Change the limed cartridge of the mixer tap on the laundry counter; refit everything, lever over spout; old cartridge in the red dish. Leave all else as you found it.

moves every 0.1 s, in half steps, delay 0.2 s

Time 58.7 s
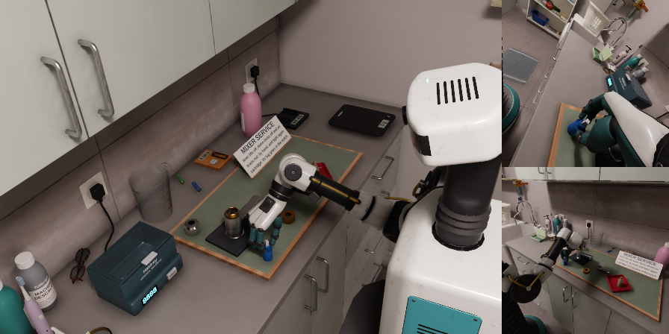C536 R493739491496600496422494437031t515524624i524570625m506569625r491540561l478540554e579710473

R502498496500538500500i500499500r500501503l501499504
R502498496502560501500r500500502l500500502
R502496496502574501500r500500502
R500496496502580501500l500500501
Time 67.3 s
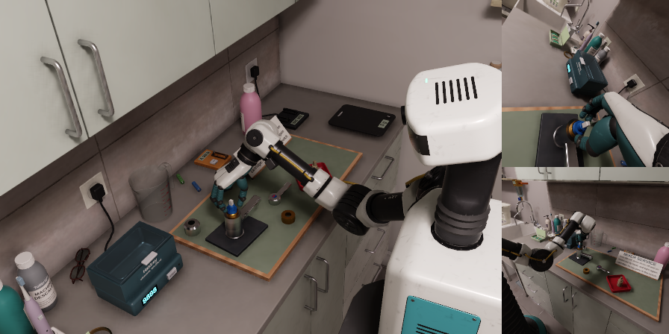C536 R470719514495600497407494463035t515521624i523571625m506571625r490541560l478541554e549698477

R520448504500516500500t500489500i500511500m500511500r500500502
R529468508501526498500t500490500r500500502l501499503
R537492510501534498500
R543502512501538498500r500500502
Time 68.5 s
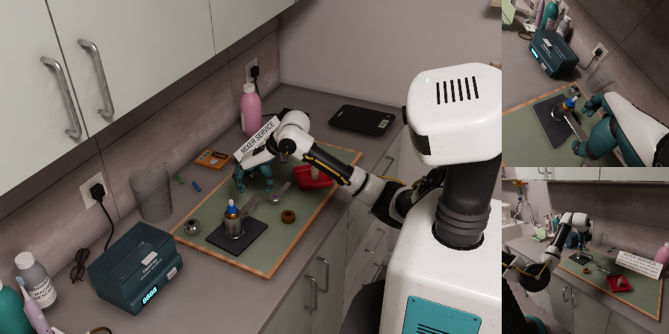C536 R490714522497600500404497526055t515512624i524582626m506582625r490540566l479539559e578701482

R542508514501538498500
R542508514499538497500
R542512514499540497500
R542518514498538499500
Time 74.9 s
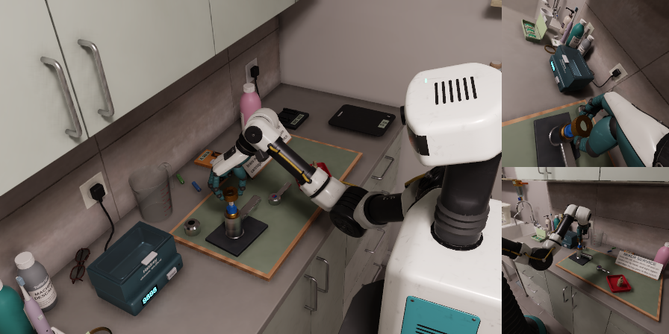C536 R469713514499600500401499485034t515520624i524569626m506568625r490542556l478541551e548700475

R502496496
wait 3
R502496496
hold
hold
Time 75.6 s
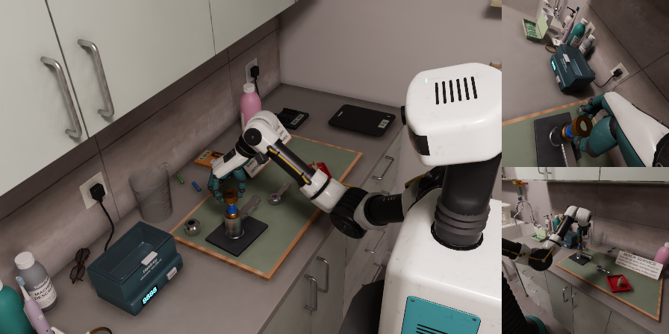C536 R469713514499600500401499486034t515520624i524569626m506568625r490542556l478541551e548700475

R503506497
R503518497
R503530497
R502534496
R502532496
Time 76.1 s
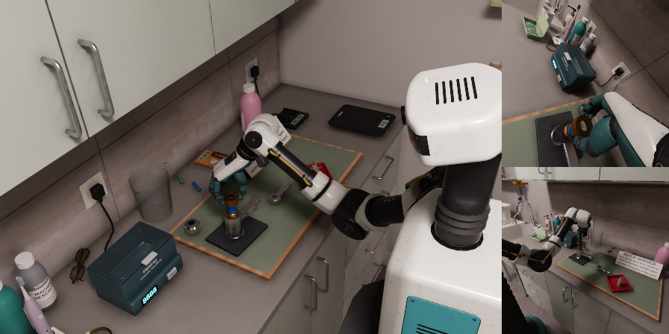C536 R470717514499600500401499486034t515520624i524569626m506568625r490542556l478541551e549701474

R499522497
R501516498i498487496m500493498r500501499
R502512496
R502506496
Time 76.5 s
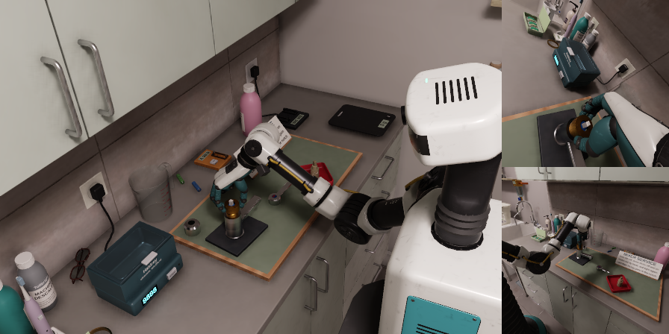C536 R470724514499600500401499486033t515520624i524569626m506569625r490543556l478541551e550703472

hold
hold
R502498496500516500500
R502498496500536500500
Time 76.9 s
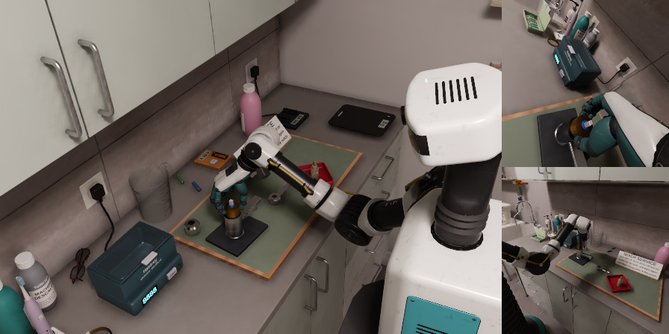C536 R470724514499600500401499487033t515521624i524569626m506569625r490543556l478541551e550704472

R502498496500562500500
R502498496500586500500
R501498498502598501500
R500498496502598501500
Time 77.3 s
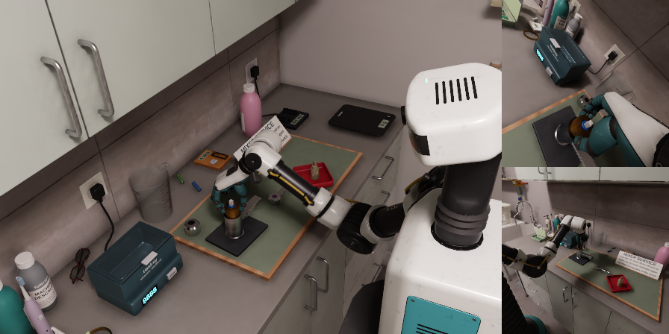C536 R470724514499600500403500525033t514521624i524569625m506569625r490543556l478541551e551709465

R500498496502580501500t504521495m500492497
R500498496500554500500t503516497i498490498m500493498
R499498497501526498500t502505499i499497499m500498499
R499498497501506498500t500499500i500501500m500501500
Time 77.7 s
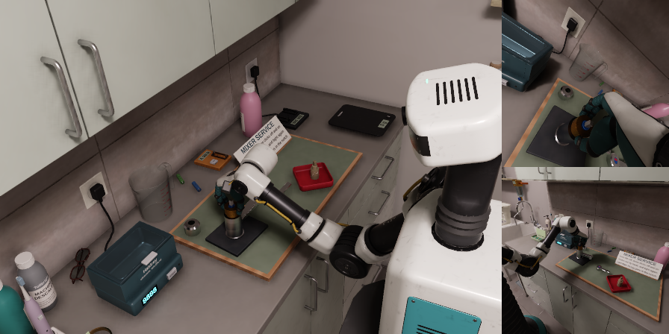C536 R470724514499600501433499574034t514521624i524569626m506569625r490543556l478541551e544713454

R500498496500500500500t500497500i500503500m500503500
R502498496500502500500t500496500i500505500m500505500
R502496496500504500500t501490500i500513500m500513500r500498504l500500503
R496494498t501494500i500510500m500510500r500499504l500499503
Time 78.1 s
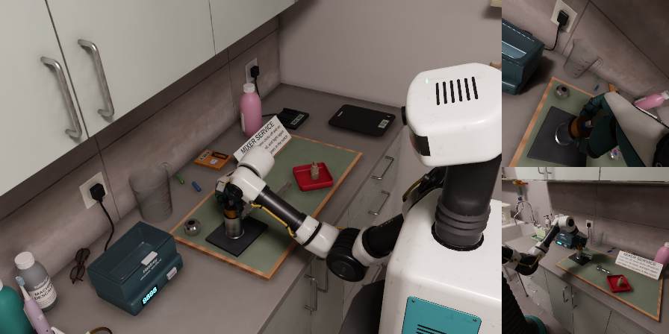C536 R470725514500600501434499575042t514516624i524574626m506574625r490543556l478541551e543713453

R475490502500494500500i500506500r500498507l501498506
R456488507500486500500m500501500
R452490509502482501500r500500504l500500503
R461494509502482501500t501504500r500500502l500500502
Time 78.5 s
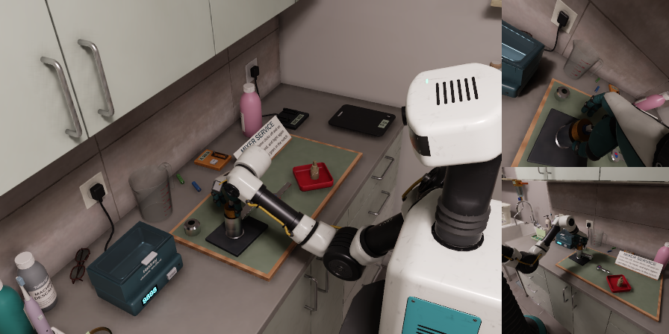C536 R465724515500600500431500572059t514508624i524582626m506582625r490540563l479539557e539710453

R471494516502482501500t499509500r500500502
R481494524500482500500t497511500
R493496530502482501500t495511500r500500501l501500501
R505496528502482501500t492508500
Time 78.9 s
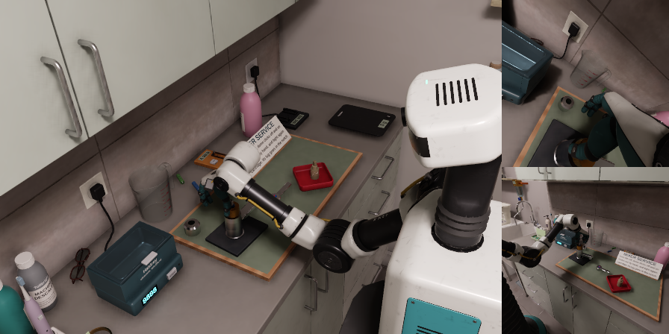C536 R458724517500600500423500563058t521509624i524582626m506582625r490540565l478539559e535706456

R519498526502482501500t490503500
R528498517500480500500t490498500
R533498504500480500500t493494500
R533498490500480500500t496491500
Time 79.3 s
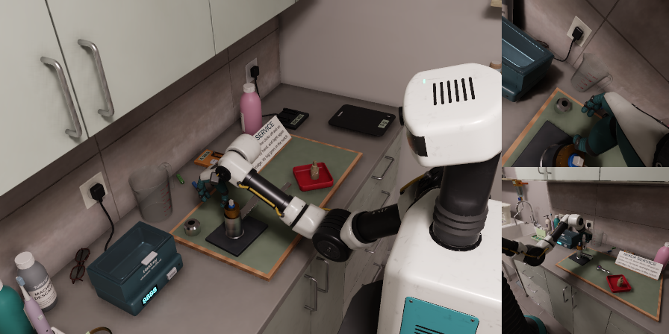C536 R460724523499600501415499553046t514522624i524582626m506582625r490541566l479539559e538704462

R529500478500482500500t499489500
R525500469500482500500t502489500
R515500461500482500500t505490500
R503498458500482500500t508493501
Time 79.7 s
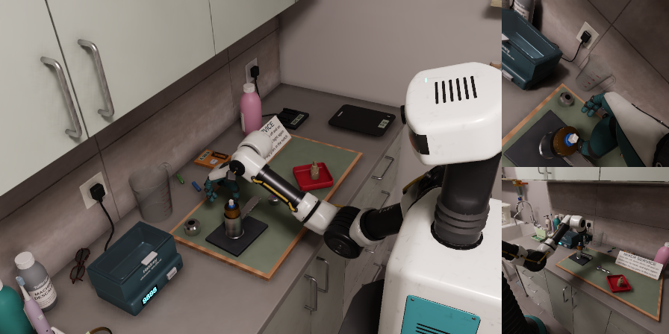C536 R466724521499600501409499542054t506514623i524582626m506582625r490541566l479539559e544707464

R489496460500482500500t510497501
R479498464498482499500t510502501
R470498474498484499500t508505501
R468498484500484500500t505509501
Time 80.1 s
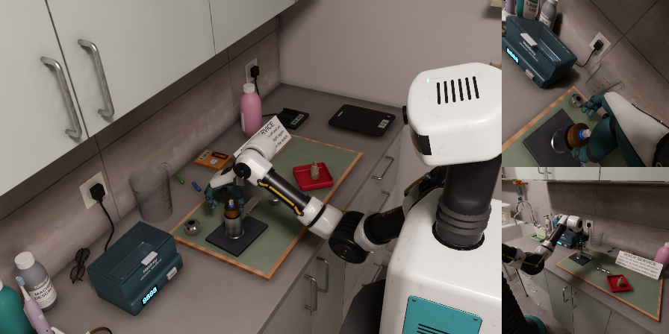C536 R465724513499600501405499530065t514502624i524582626m506582625r490541566l479539559e544708462

R469496497502482501500t502510500
R471498507500482500500t499511500
R479496519500482500500t496510500
R489496526500482500500t493508500
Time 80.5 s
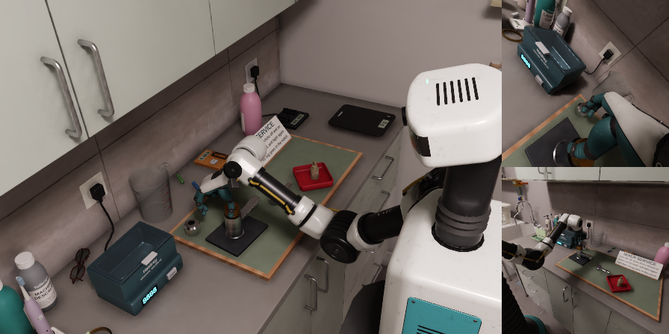C536 R457724512500600500401500517057t523510624i524582626m506582625r490541566l479539559e539705462

R502496529502482501500t491505500
R515498526502482501500t490499500
R529498519502482501500t491495500
R535500509500482500500t493490500
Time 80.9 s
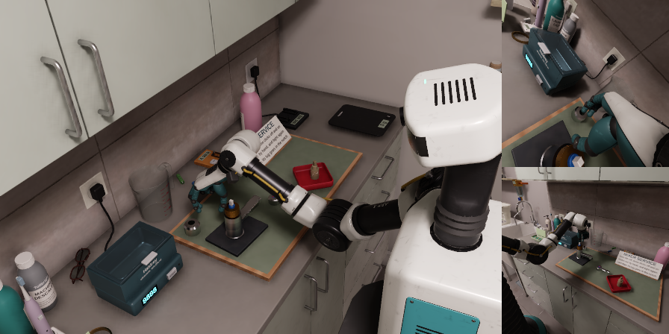C536 R456724517499600500400499506045t517523624i524582626m506582625r490541566l479539559e537700467

R539500495500482500500t497487500
R538500484500482500500t501486501
R544502474500482500500t504488501
R548502471500482500500t507492501
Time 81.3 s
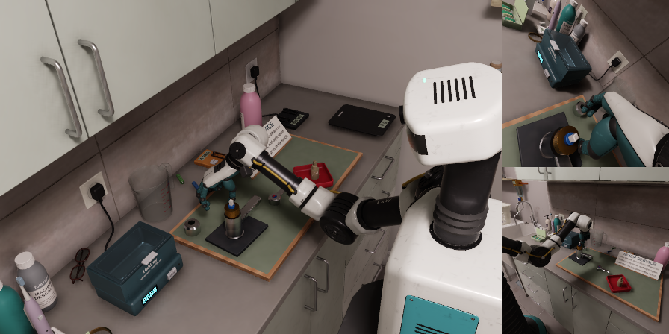C536 R464724517499600500400499492056t507511624i524582626m506582625r490541566l479539559e543701471

R534500478t507497500
Rt503503500
Rt501505500
hold
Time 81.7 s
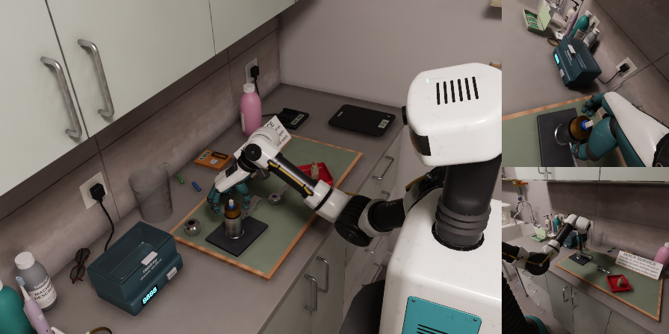C536 R470725514499600500401499486060t515507624i524582626m506582625r490541566l479539559e550704472

R501496498
R492496488
R475494473t500501500
R463494464
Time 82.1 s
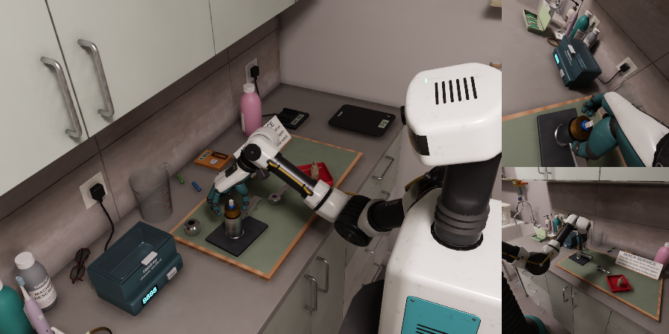C536 R468725513499600500401499486056t515511624i524582626m506582625r490541566l479539559e550704471

R464494469
R463496479t501508500
R460496496t499511500
R465496511500498500500t495513500
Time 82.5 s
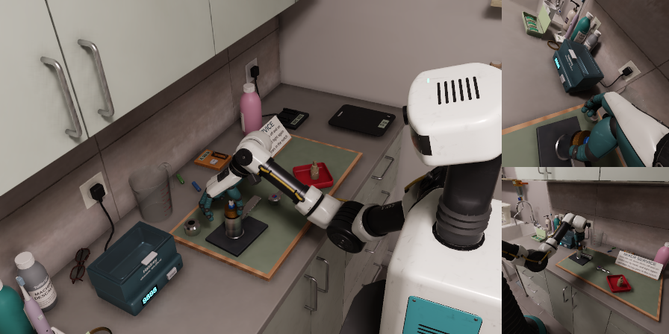C536 R462725508499600500401499486063t520504624i524582626m506582625r490541566l479539559e543704466

R473496525t492511500
R480498539t490506500
R484498552t490501499
R502498551t492496500
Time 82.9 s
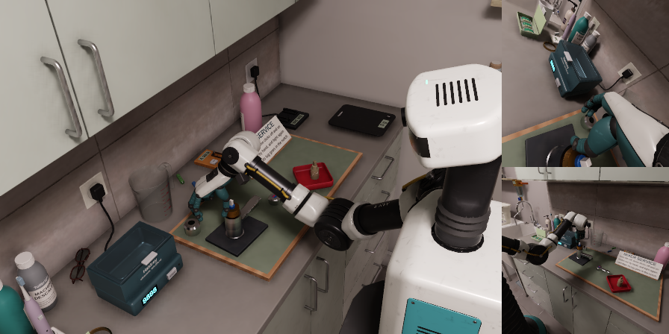C536 R455725513500600499401500485047t516520624i524582626m506582625r490541566l479539559e536699467

R528496541t498494500
R549494522t502494501
R559494500t504496500
R556498477t503497500
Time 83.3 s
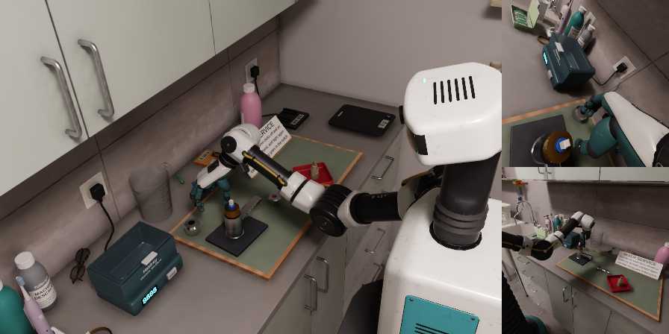C536 R461725521500600500401500485054t513514625i524582626m506582625r490541566l479539559e538696473

R546502459
R531502459
R513498475
hold
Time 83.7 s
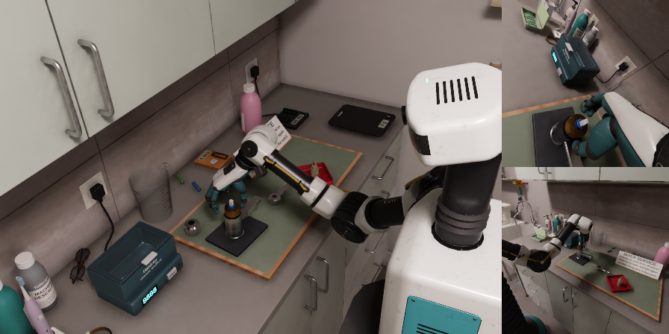C536 R470725514499600500401499485056t515512624i524582626m506582625r490541566l479539559e550703472

hold
hold
hold
R502496496
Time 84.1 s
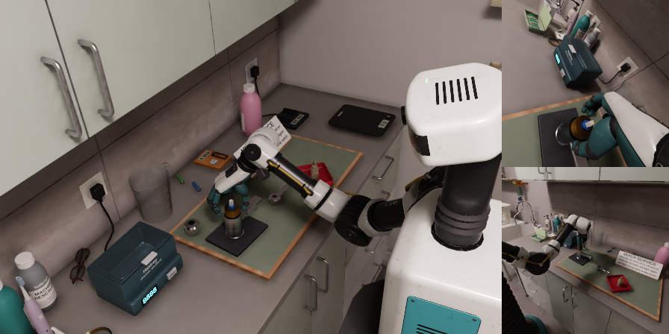C536 R470725514500600500401500485056t515512624i524582626m506582625r490541566l479539559e550704472

R502496496500492500500
R502498496500476500500
R501498498500452500500
R501496498500424500500
R501494498500418500500t500505500i499495500m500495500
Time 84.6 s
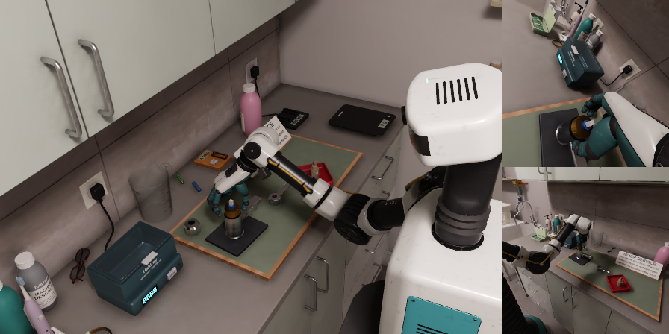C536 R470726514500600500405500469056t515512624i524582626m506582625r490541566l479539559e548701474

R500494496499434502500
R501496494499460502500t500505500i500495500m500495500
R502494495502482501500t500504500i500494500m500495500
Rt500504500m500495500
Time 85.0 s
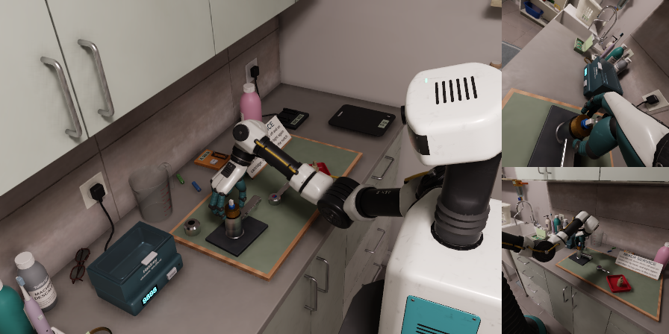C536 R469726514500600499427499432047t515516624i523578626m506578625r490541566l479539559e538690477

R503496497500500500500t500504500i500494500m500495500
Rt500504500i500494500m500495500
R499496497500500500500t500499500i500494500m500495500
Rt500501500i500498500m500499500
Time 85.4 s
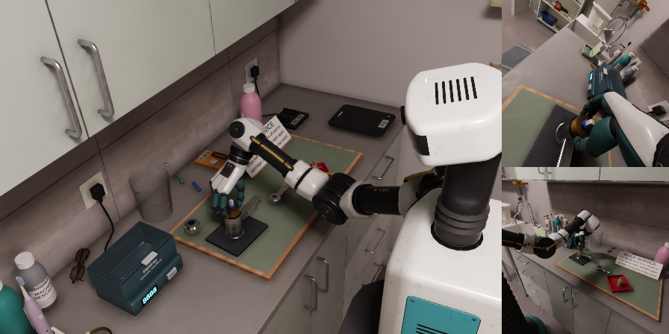C536 R470725514499600499430499429037t515519624i524572626m506572625r490541566l479539559e538690477

Rt501514497i499493498m500495498r500500499l500500499
R503498499t502528492i498488496m500490495r500500497l500500497
Rt503536488i498483495m500486494
Rt503534489i498483495r500500497l501500497
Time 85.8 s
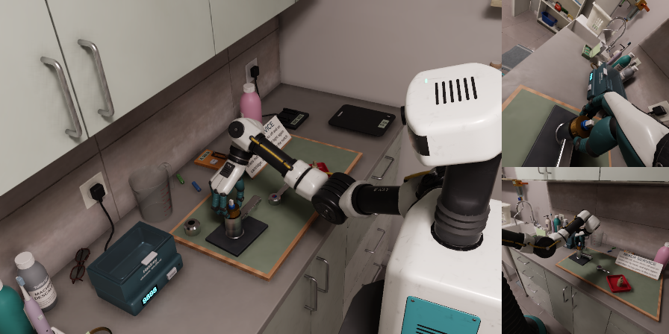C536 R470725514499600499430499429034t515521624i524570626m506569625r490541564l479539558e538690477

R500496496500502500500i497481495m499484495r500500497
R502496496500514500500l501501498
R502496496500530500500r500500497l500500498
R501496498502542501500
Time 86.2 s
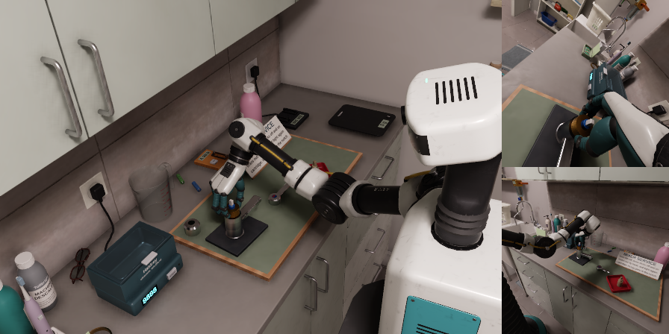C536 R470725514500600499428499431033t515521624i524569626m506569625r490540561l479540555e539691477

R501496498502550501500t503534488i498482494r500501497l500500498
R501496498500552500500
R501496498500554500500
R501496498500554500500m500485494r500501498l500501499
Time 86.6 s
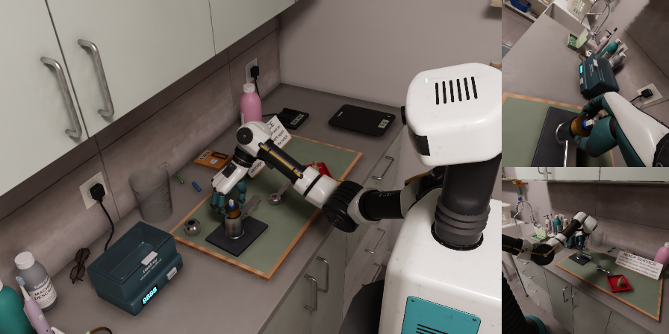C536 R470725514499600500409499458032t514521624i524569626m505569625r490541558l479540553e546699475

R502496496500554500500
R501496498500552500500
R501496498502552501500r499501499l500501499
R502496496502554501500
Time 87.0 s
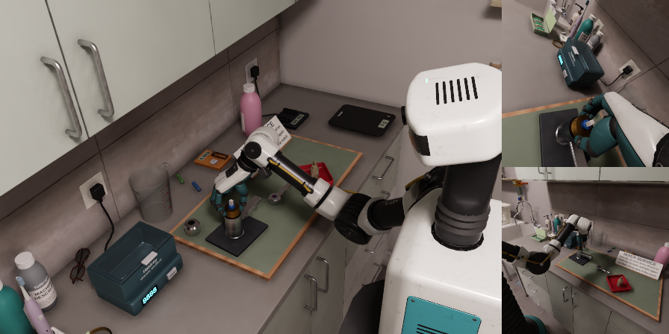C536 R470725514499600499400499495032t514522624i524569626m505569625r490542556l478541552e551705471

R502496496500554500500
R501496498501552498500
R501496498501552498500
R502496496500554500500
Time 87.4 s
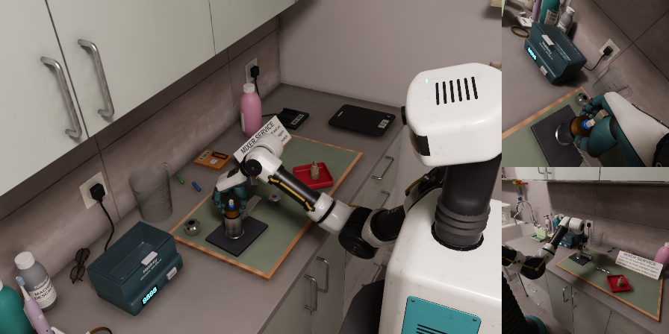C536 R470726514499600500405499532032t514522624i524569626m505569625r490543556l478542551e551710464

R501496498500554500500
R501496498501552498500
R502496496501554498500
R502496496502554501500
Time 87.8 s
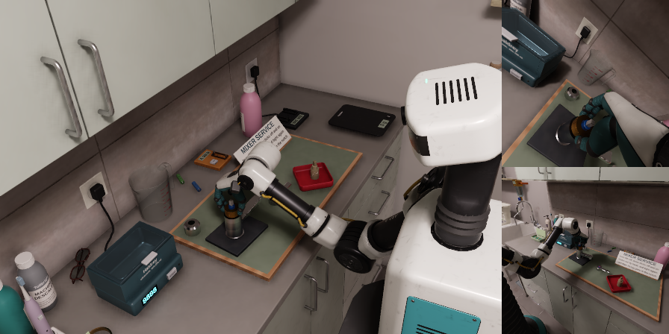C536 R470726514499600500423499564032t514522624i524569626m505569625r490543556l478542551e546713456

R501496498502552501500
R501496498501552498500
R501496498501554498500
R501496498500554500500
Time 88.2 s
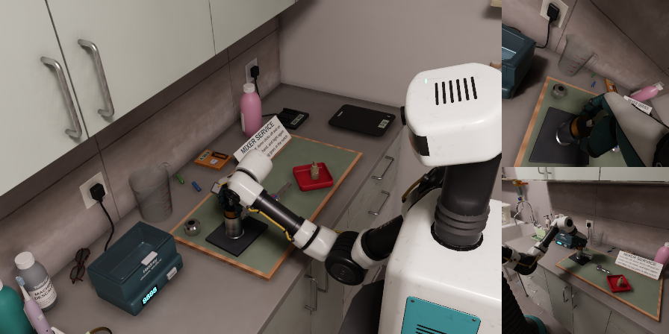C536 R470726514499600501448499585032t514522624i524569625m505569625r490543556l478542551e539712449

R501496498500554500500t505534488
R501496498500552500500
R501496498501552498500
R501496498500554500500
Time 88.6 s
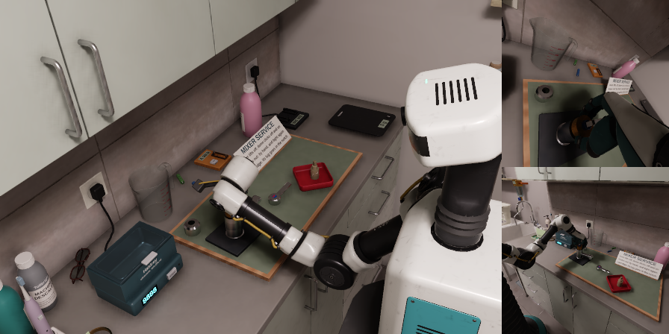C536 R470726514500600501488499599032t514522624i524569625m505569625r490543556l478542551e532709445

R501496498500554500500
R501496498500554500500
R501496498500552500500
R501496498500548500500
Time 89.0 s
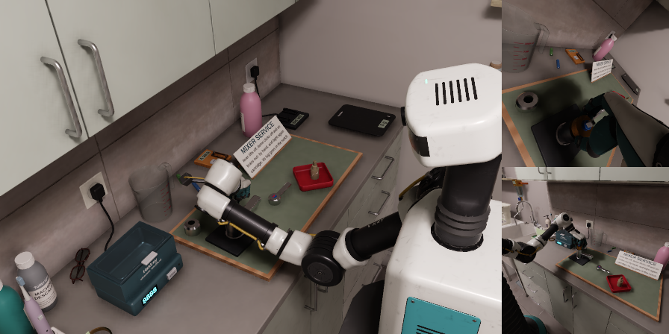C536 R470726514500600501521499598032t513522624i524569625m505569625r490543556l478542551e525704445

R502494496500540500500t509534489
R502494496500524500500
Rt512534488
hold
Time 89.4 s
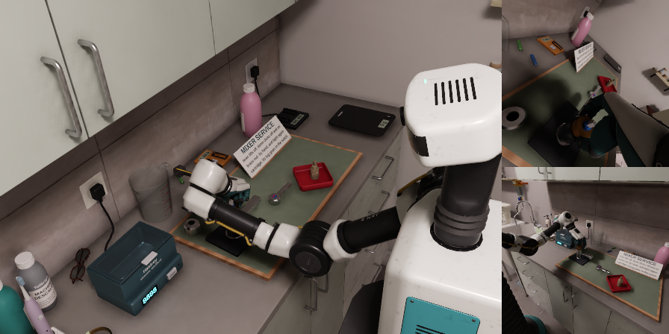C536 R470726514501600501549499587032t510522624i524568625m506570625r490543556l478542551e521698447

hold
hold
R502496496500500500500t513534488m500483493
hold
hold
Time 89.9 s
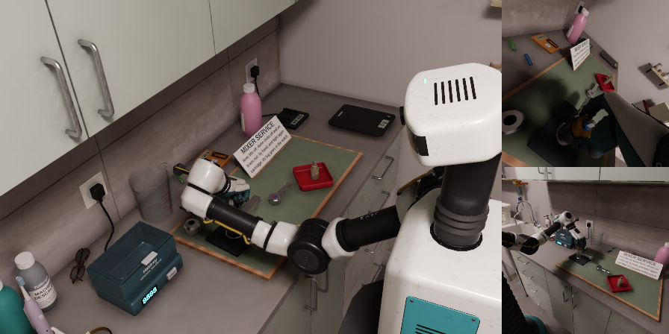C536 R470726514501600501550499587032t510522624i525568625m506570625r490543556l478542551e521698447

hold
Rt513535487i496482494
Rt509523494i497488497m499489496
R501496498502500501500t502506499i499497499m500497499
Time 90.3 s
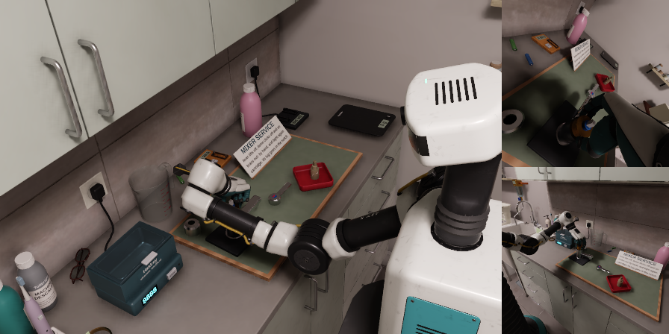C536 R470726514501600501549499587032t512522624i525568625m507570625r490543556l478542551e521698447

R502496496502498501500t500498500i501501500m500501500
R502496496500500500500t500497500i501504500m500503500
R502496496500504500500t501494500i500506500m500506500r500500501l500500501
Rt503489500i499513500m500513500r500500503l500498504
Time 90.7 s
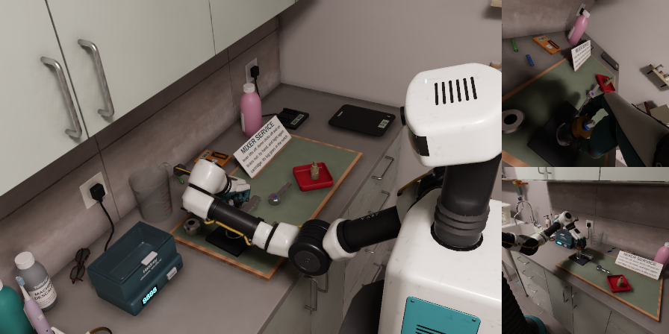C536 R470726514500600501548499588037t511519624i525571625m507572625r490543556l478542551e521699446

Rt503493500i499510500m500509500r501497505l500499503
Ri499505500r500498506l501498505
R501492498t501501500r500499503l501500503
R501482498t501501500r500500502l500500503
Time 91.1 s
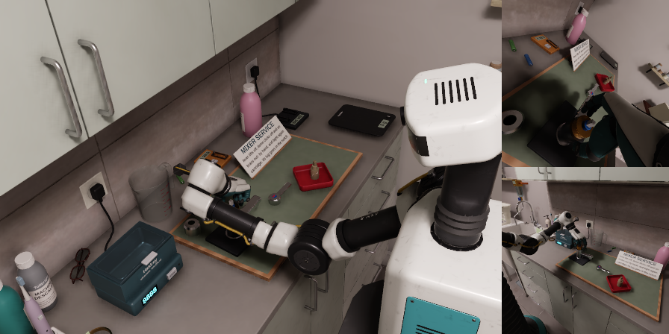C536 R470726514500600501550499587057t514511624i524582625m507582625r490540561l478540555e521698447

R499466497r500500502l500500502
R497442497500498500500
R495428498500492500500t500496500i500505500m499504500r500500502
R487434501500482500500r500500502l501500501
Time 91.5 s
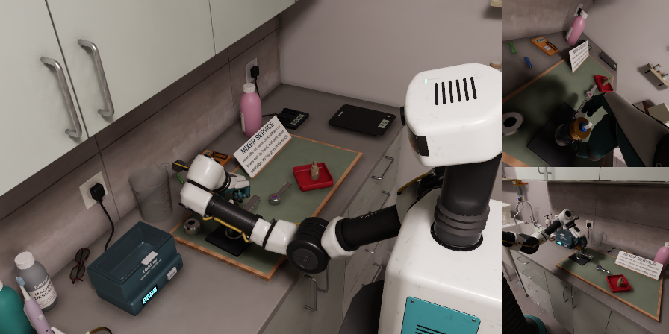C536 R469718514500600501549499587056t515511624i524582626m507583625r490540564l478540558e519696447

R479454504500474500500r500500502
R470478504500468500500i500501500m500501500
R467494505500464500500l500499501
R467504505500462500500
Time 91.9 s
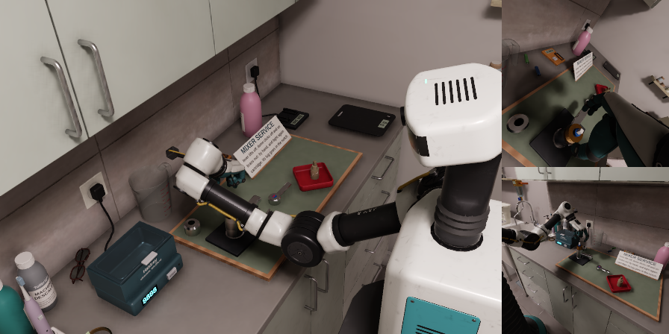C536 R465711516500600501532499595064t514508624i524586626m506586625r490540566l479540559e517693448

R467506505502462501500
R467506505502462501500
R467506505500462500500
R469506506500462500500
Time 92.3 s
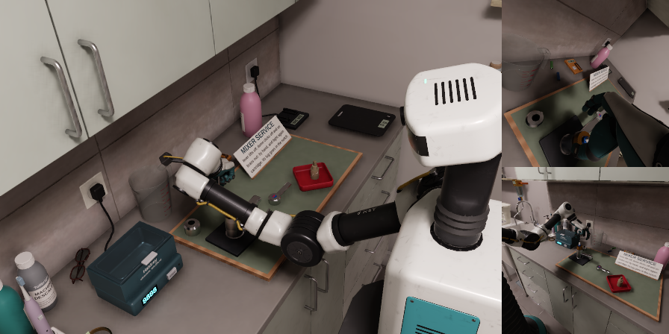C536 R458712517500600501509499600064t515508624i524586626m506586625r490540566l478539560e517693448

R469506506502462501500
R469506506501462503500
R467506505499462502500
R467506505500462500500
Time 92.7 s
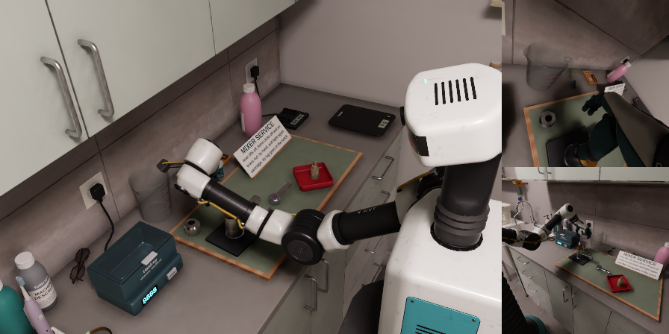C536 R451714519500600501478499598064t515508624i524586626m506586625r490540566l478539560e518693450

R467506505502462501500
R469508506502462501500
R469514506499462502500
R469532506500464500500
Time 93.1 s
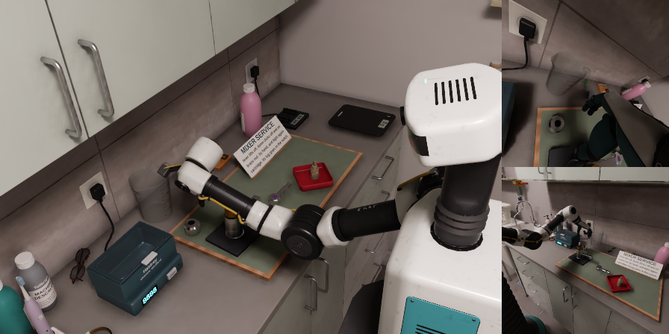C536 R445716520500600501456499590064t515508624i524586626m506586625r490540566l478539560e518691452

R472550505500468500500
R481568503500478500500
R491568500501488503500
R497554497501494503500
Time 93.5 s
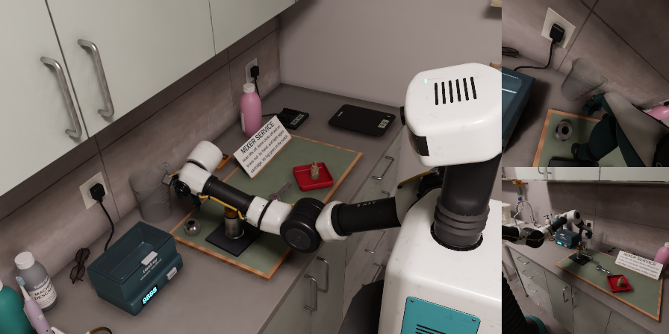C536 R439726522500600501437499578064t515508624i524586626m506586625r490540566l478539560e518689455

R500532496
R502512496
hold
hold
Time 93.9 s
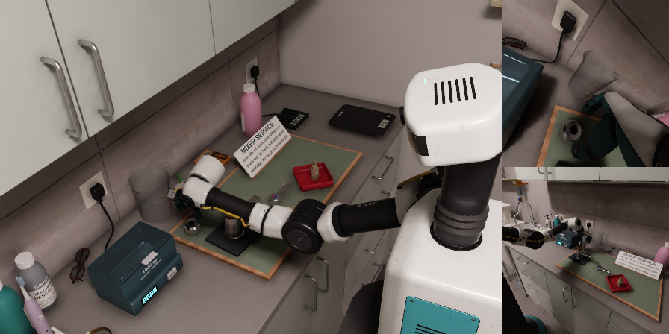C536 R438735522499600501435499576064t515508624i524586626m506586625r490540566l478539560e518691454

R501506498
R502518496
R502536496
R502546495500498500500t500506500i500496500m500495500
R502540495
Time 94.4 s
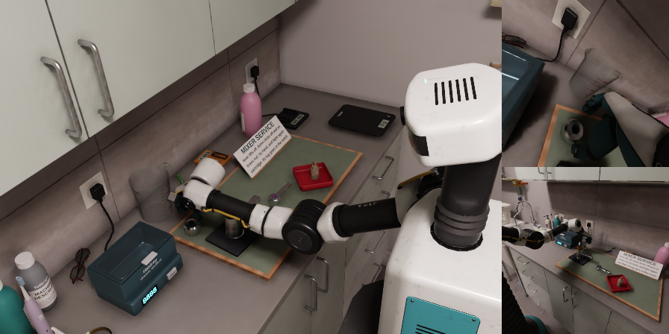C536 R438738522499600501435499576064t515508624i524586626m506586625r490540566l478539560e518691454

R502526496t500506500i500495500m500495500
R499510497t500505500i500495500m500495500
Ri500495500m500495500
R502496496500500500500t500504500i500495500m500495500
